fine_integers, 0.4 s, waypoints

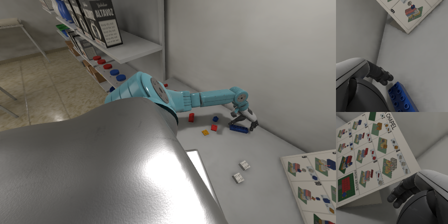R 469 -300 238, 0 0 -100, 96 29 0, 51, tips 15 14 124, 21 80 125, 4 79 125. L 584 349 40, -1 0 -100, -88 48 0, 96, tips 15 12 123, 23 -104 125, 7 -106 126. Base. Head 78 49. Camera 91 77 584, 14 65 -75, 98 -21 0
46935,-30049,23762,18730,25212,-4,5061,1470,1378,12447,2090,7971,12532,419,7909,12525,58420,34906,4002,15978,-26978,-17,9600,1516,1202,12308,2345,-10361,12503,668,-10618,12567,0,0,0,13597,8491

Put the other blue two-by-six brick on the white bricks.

46935,-30038,23819,18727,25213,-2,5113,1458,1299,12404,2087,8016,12543,423,7925,12529,58440,34900,2335,16104,-26920,-31,9600,1527,1188,12299,2353,-10565,12482,661,-10680,12580,-36,42,-7,13593,8491
